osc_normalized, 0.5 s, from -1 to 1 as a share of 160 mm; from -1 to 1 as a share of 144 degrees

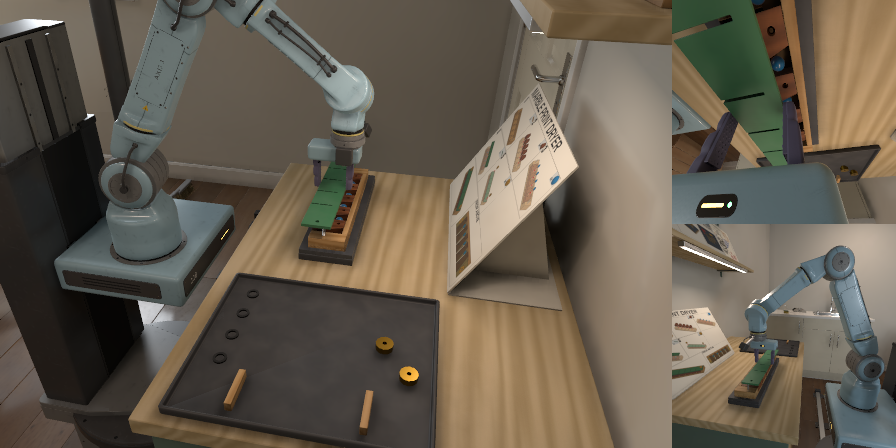R 498 71 85, 0 0 -100, 100 -1 0, 55. Base. Camera 655 -872 575, -16 84 -53, 98 20 2

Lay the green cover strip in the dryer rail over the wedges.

[0.067, 0.003, -0.009, 0.000, 0.000, 0.000, -0.26, 0.000, 0.000, 0.000]
